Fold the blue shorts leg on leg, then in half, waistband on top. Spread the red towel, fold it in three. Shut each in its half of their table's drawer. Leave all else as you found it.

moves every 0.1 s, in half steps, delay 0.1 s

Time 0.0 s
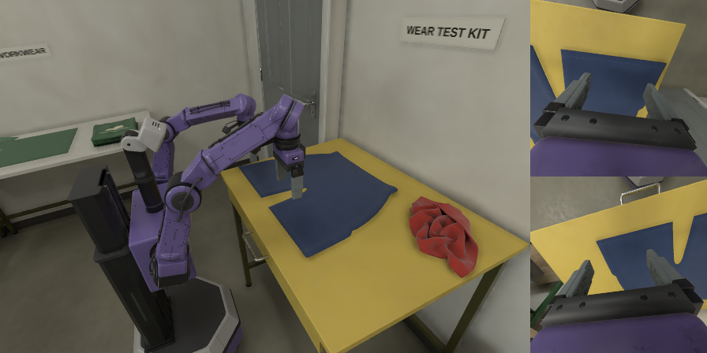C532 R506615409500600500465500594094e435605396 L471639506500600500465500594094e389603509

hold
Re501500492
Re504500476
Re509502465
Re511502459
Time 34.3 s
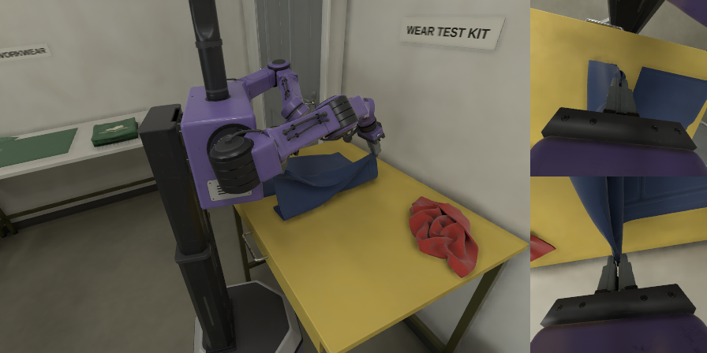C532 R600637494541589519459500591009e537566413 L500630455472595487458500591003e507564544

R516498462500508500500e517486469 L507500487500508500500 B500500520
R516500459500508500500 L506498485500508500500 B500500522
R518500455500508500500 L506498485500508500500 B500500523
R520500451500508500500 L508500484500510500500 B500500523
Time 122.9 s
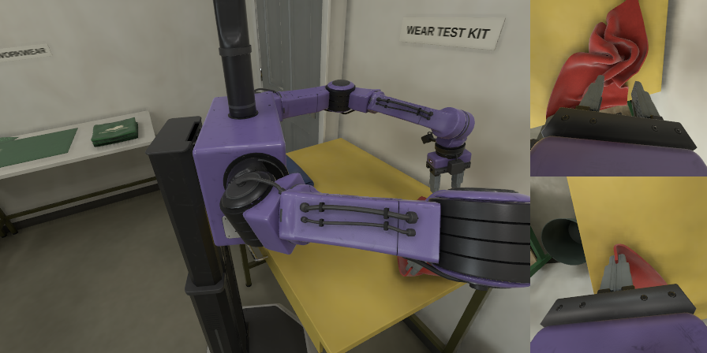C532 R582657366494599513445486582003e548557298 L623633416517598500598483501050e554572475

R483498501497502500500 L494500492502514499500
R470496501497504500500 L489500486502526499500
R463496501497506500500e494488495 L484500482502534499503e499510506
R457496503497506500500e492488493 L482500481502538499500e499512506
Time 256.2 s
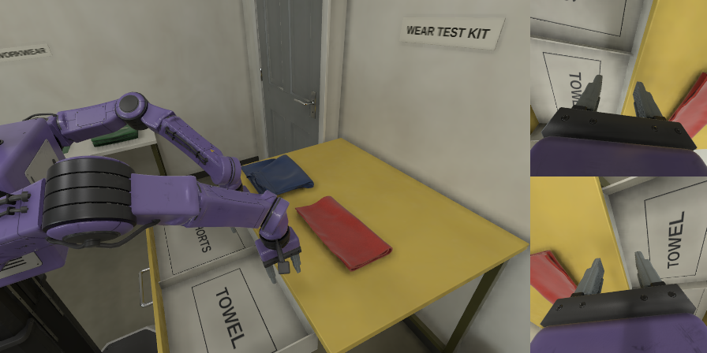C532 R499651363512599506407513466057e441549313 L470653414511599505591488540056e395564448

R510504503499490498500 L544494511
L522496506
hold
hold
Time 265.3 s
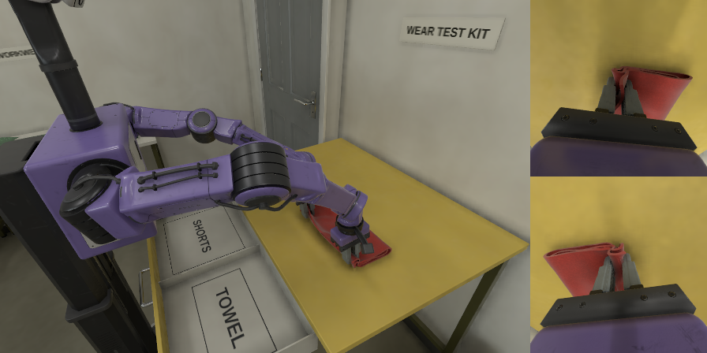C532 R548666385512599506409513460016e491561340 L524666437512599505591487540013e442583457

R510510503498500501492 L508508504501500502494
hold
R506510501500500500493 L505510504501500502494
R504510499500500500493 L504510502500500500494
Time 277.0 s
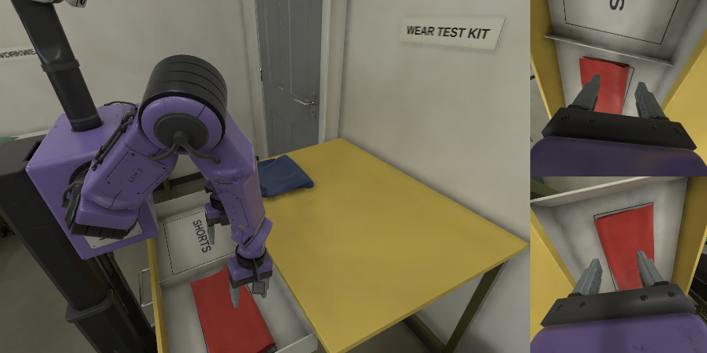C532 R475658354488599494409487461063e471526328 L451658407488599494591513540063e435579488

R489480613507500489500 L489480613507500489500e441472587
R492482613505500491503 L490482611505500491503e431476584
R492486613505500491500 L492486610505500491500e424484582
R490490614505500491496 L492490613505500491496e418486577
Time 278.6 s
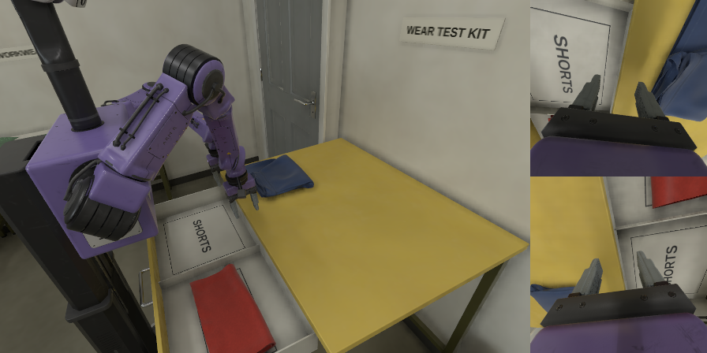C532 R470653432510599504409510460062e462530382 L448653483510599504591489540062e377573528

R498500615505500494500e527568532 L503500604502500493500
R500500614505500494500e531576529 L504500603502500493500
R500500614504500492500e529588531 L505500605502500493500
R500498611504500492500e521592534 L505500600505498494500
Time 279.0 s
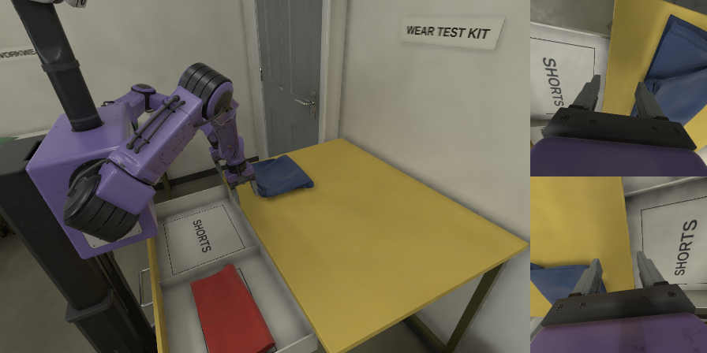C532 R469653452513599506409514460062e465540388 L448653501514599505591485539062e366574528

R501498596e513584530 L502500587
R502500574504500495500e504566525 L502498567504500495500
R503500543e501540514 L501498540
L501498517502500499500
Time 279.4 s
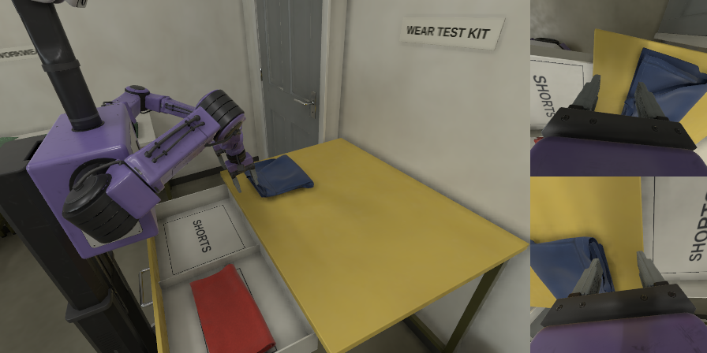C532 R469652469516598507410518461062e467555394 L449653516517598507590481540062e360575528

hold
hold
hold
R500500500
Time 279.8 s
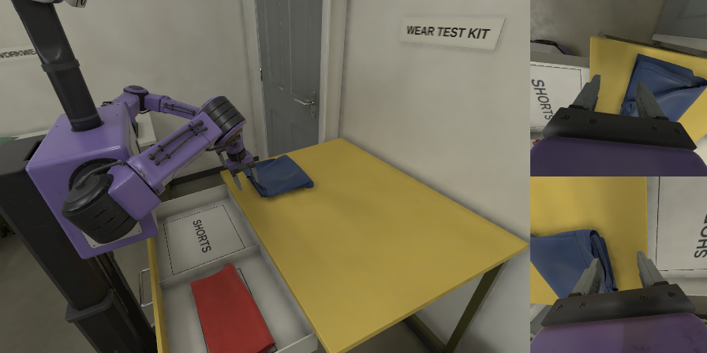C532 R469652472517598508410519461062e467557395 L449653518518598508590481540062e360575528

hold
R504500502 L504502499
R511502504e506512498 L512502503
R520506510502500499503e510524497 L522506508500500500503
R529508515e515538496 L533508513
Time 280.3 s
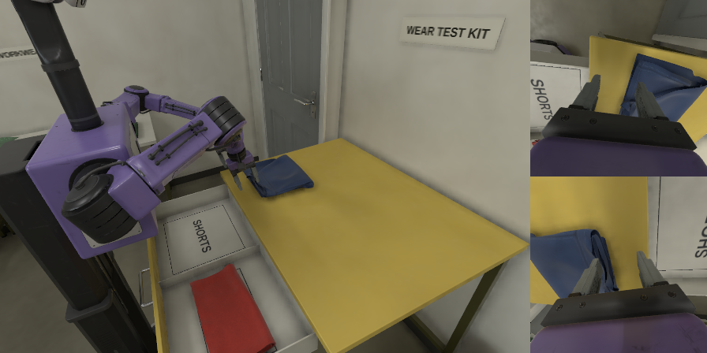C532 R470652472518598508410519461062e467558395 L449653519518598508590481540062e361575528

R538510519502500496500e512540499 L539512518498500501493
R540512519502500496495e507538502 L543514517
R540514519502500496493 L542516518498500501491
R539518518502500496500 L541520516
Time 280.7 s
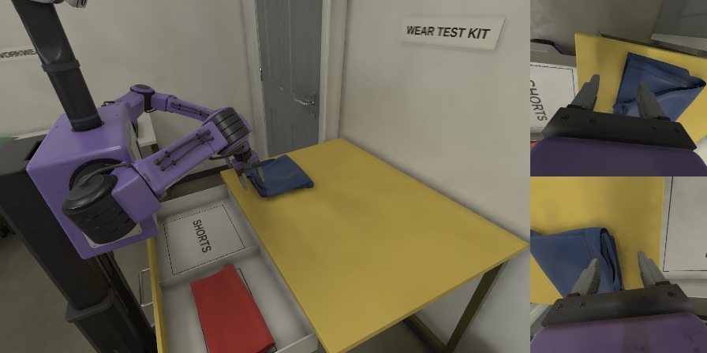C532 R476654475519598508410521461064e469564395 L455655521517598507590482540065e367575528

R535524516502500496500 L535526516
R527534512 L527534512500500500500
R517536509 L519536508e528516496
R511532504e500536503 L511534504
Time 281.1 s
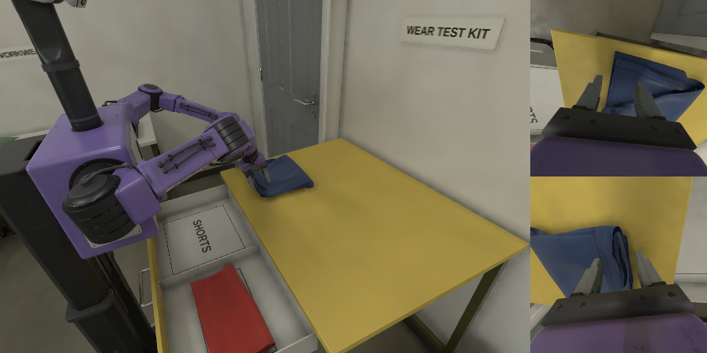C532 R482658478521597509411523461058e468570396 L462659524516598507590482540056e375575528

R505522504 L506524501
hold
hold
hold
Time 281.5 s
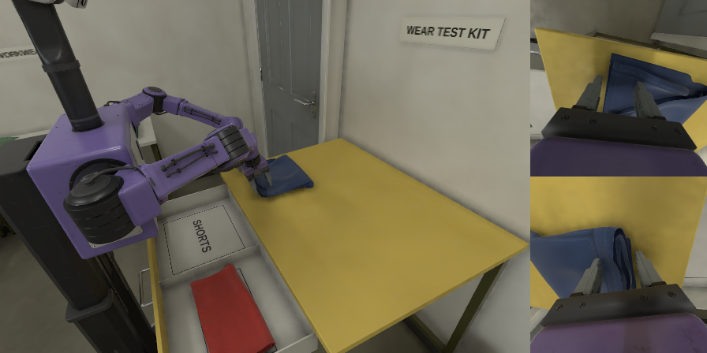C532 R483663479521597509411523461058e468575397 L463664524516598507590482540056e377578528

R499502498
R500504500 L500502500
R500506500 L501504502
R501508502 L501508502
R503508500 L501508502
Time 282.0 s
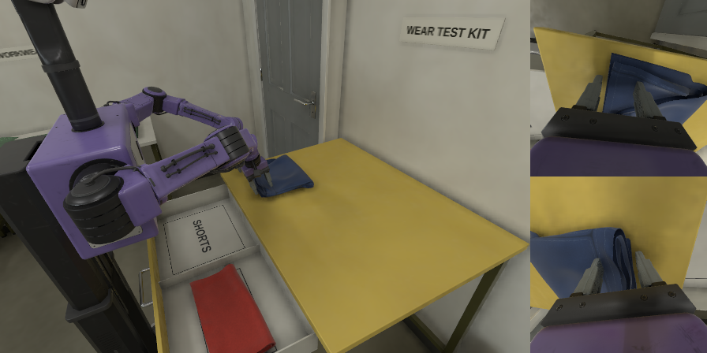C532 R483663479521597509411523461058e468575397 L463664524516598507590482540056e377578528

R503508500 L500508500
R503508500 L500508500
R500508500 L502508499
R500508500 L502508499
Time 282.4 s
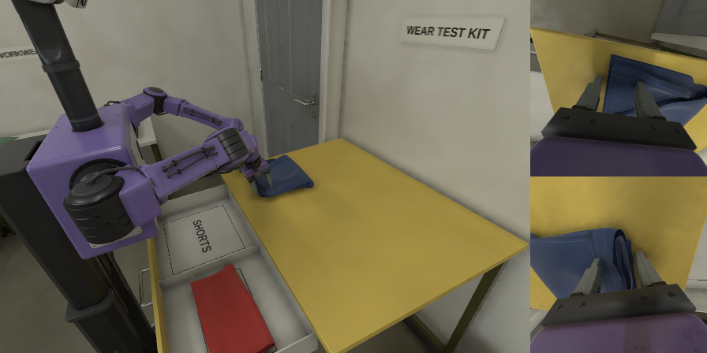C532 R484665479521597509411523461058e468576397 L463666525516598507590482540056e378578528

R500508500 L502506499
R503508500 L503508500
R503510500
hold
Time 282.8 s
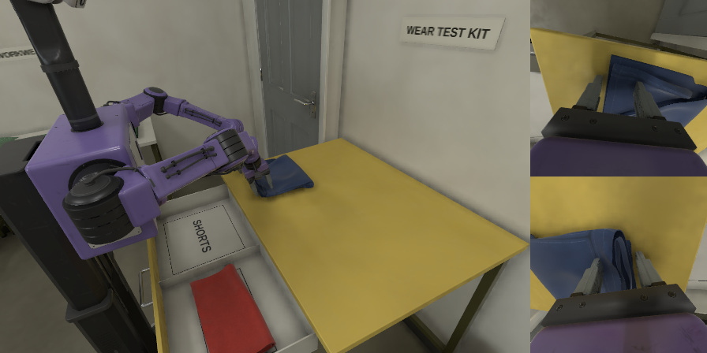C532 R484666479521597510411523461058e467577398 L463666525516598507590482540056e378578528

hold
hold
R503508500
R503508500500498497495 L503508500500500500495
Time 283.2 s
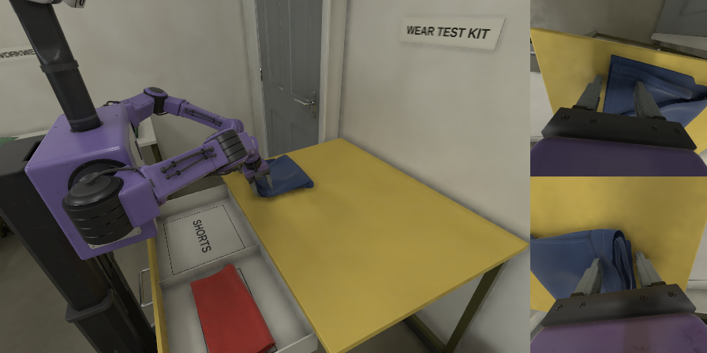C532 R484666479521597509411523461058e467577398 L463666525516598507590483540056e379578528

R504508502
R511506504500500497495 L511506504500500497495
R512506506 L512506506
R512506506500500500494 L512506506500500497494
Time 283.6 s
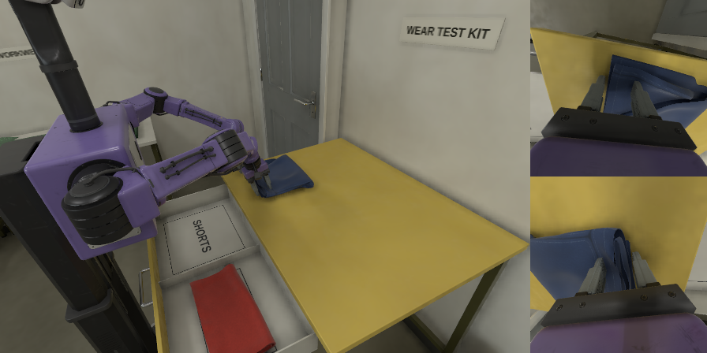C532 R483666479521597509411523461048e467577398 L463666524515599507590483540047e379578528

R515506506 L512506506
R511504504502500499494 L511504504500500500493
R512504506 L512506506
R509504505500500500495 L512504506500500500494
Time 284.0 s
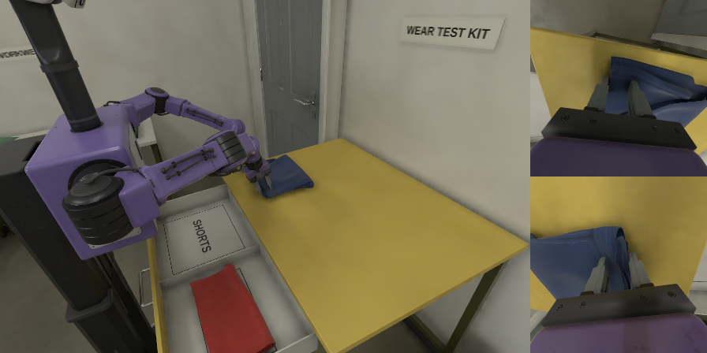C532 R485666479521597510411523460037e467578398 L465667525516599507590483540036e380579527

R509506505500500500500 L511504504
R508506504500500500493 L511504504500500497494
R508504504 L511504504
R510506503500500500494 L509506505502500499495
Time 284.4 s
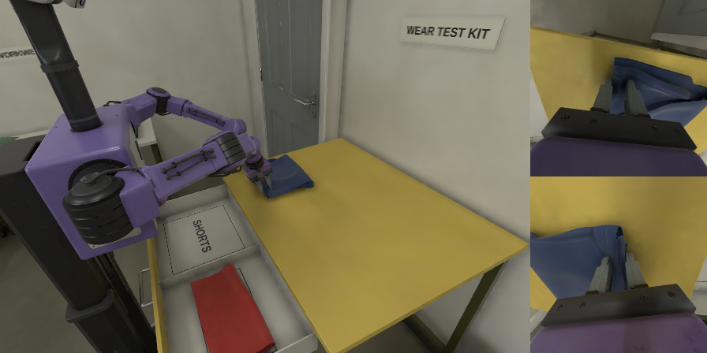C532 R486666480521597510411524461027e466579398 L466667526516599507590483540026e381579527

R511506504 L511506504500500500500
R510508503500500500493 L509504505500500500494
R511506504 L512504506
R508508504498500501493 L509506505500500500494
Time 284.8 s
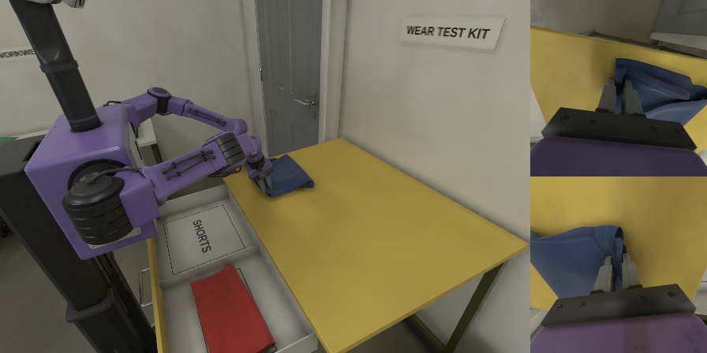C532 R487666480522597510411524461017e466580399 L467667526516598507590483540016e383579527

R508506504 L508506504
R507508502498500501494 L508508504500500500496
hold
R506510501500500500494
